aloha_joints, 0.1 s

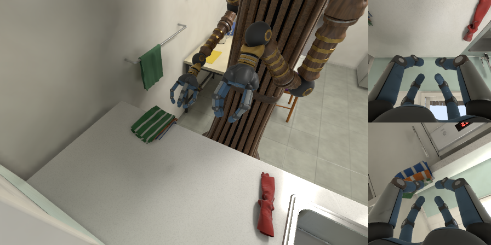R joints -6 -57 7 123 53 -12 -67, 329 -250 983, 84 14 -52, 45 35 82, 46, tips 0 -33 179, 33 0 179, 0 32 178, -33 0 179. L joints -26 -10 -13 146 -31 -103 -16, 472 87 1219, 64 9 -77, -63 63 -45, 48, tips 0 34 179, 34 0 179, 0 -34 179, -33 0 179. Torso joints 637. Camera 936 250 1701, -53 -40 -75, -61 79 0
[-0.448, -0.183, -0.226, 2.554, -0.533, -1.804, -0.274, 0.24, 0.000, 0.034, 0.179, 0.034, 0.000, 0.179, 0.000, -0.034, 0.179, -0.033, 0.000, 0.179, -0.100, -0.992, 0.120, 2.143, 0.928, -0.209, -1.173, 0.23, 0.000, -0.033, 0.179, 0.033, 0.000, 0.179, 0.000, 0.032, 0.178, -0.033, 0.000, 0.179, 0.637]

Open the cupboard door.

[-0.448, -0.182, -0.227, 2.553, -0.535, -1.805, -0.274, 0.24, 0.000, 0.034, 0.179, 0.034, 0.000, 0.179, 0.000, -0.034, 0.178, -0.034, 0.000, 0.179, -0.208, -0.993, 0.117, 2.084, 1.056, -0.091, -1.119, 0.24, 0.000, -0.034, 0.179, 0.033, 0.000, 0.178, 0.000, 0.033, 0.179, -0.033, 0.000, 0.178, 0.637]
